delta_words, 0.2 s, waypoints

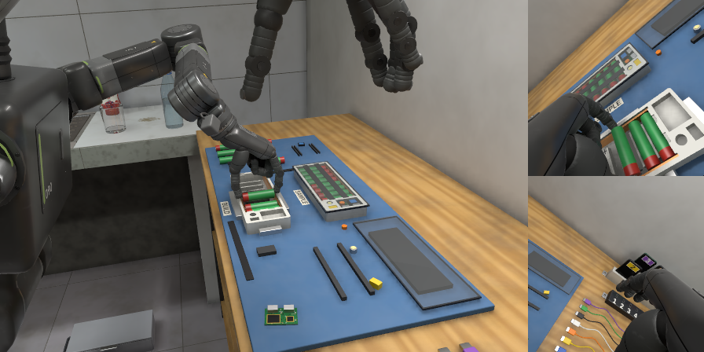R 44 69 342, 0 100 0, 98 0 21, 96, tips 15 -12 123, 21 106 124, 4 106 125, -13 107 122, -28 104 102. L -30 358 729, 0 100 0, -98 0 -20, 42, tips 15 -7 124, 15 -84 125, 6 -45 63, -10 -42 56, -22 -42 51. Base. Camera 407, -2 41 91, 100 5 0

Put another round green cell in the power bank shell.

R right 0 tipaway 0t500500500 L left 1 up 3 away 4 open 2t500502500i500499500m500500500r499500501l501501500 B500500500
